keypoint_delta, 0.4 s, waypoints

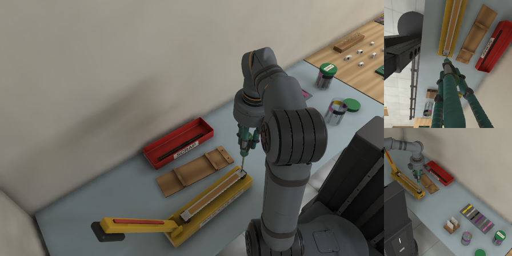R 142 693 532, 0 100 0, -100 0 -8, 31. Base. Camera 924, -3 75 66, 100 4 0

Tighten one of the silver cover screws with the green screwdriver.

R502498500470500530530500470 B499500500
